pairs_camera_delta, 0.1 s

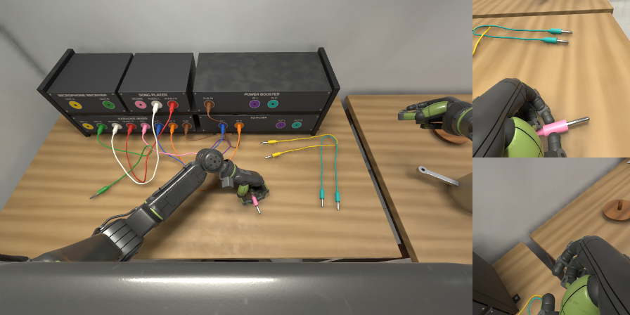R 428 -119 518, -51 -11 85, 81 -38 44, 14, tips 17 27 106, 17 68 108, 6 44 74, -10 40 66, -22 39 59. L 66 147 666, 21 86 47, -93 32 -19, 4, tips 19 -30 105, 19 -55 107, 6 -44 74, -10 -40 66, -21 -39 60. Base. Head 0 58. Camera 640, 0 -53 -85

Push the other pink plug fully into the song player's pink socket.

R: position x=+0 y=+0 z=+0 rotation rx=-0.1 ry=+0.0 rz=+0.0 grip=+1 thumb thumb_x=+0 thumb_y=+0 thumb_z=+0 index index_x=+0 index_y=+0 index_z=+0 middle middle_x=+0 middle_y=+0 middle_z=+0 ring ring_x=+0 ring_y=+0 ring_z=+0 little little_x=+0 little_y=+0 little_z=-1 | L: position x=-3 y=+4 z=+4 rotation rx=-0.2 ry=-0.3 rz=+0.2 grip=-4 thumb thumb_x=-1 thumb_y=-3 thumb_z=-1 index index_x=+0 index_y=+3 index_z=-1 middle middle_x=+0 middle_y=+0 middle_z=-3 ring ring_x=+0 ring_y=+0 ring_z=-3 little little_x=+1 little_y=+0 little_z=-2 | base forward=+0 left=+0 turn_left=+0.0
